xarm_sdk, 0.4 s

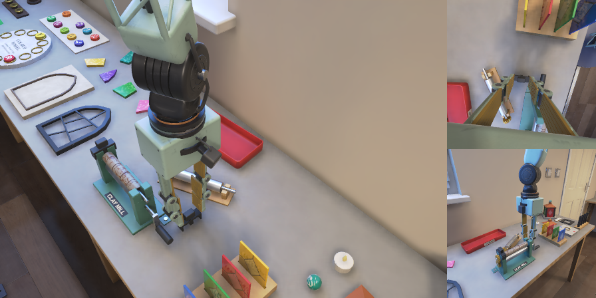R 633 301 57, 0 0 -100, -100 0 0, 44. Camera 390 -100 702, 45 53 -72, 76 -65 0
arm.set_servo_cartesian([633.0, 301.3, 56.7, -180.0, 0.0, -89.8])
arm.set_gripper_position(211)

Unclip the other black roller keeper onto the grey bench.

arm.set_servo_cartesian([624.9, 328.9, 129.8, -180.0, 0.0, -89.8])
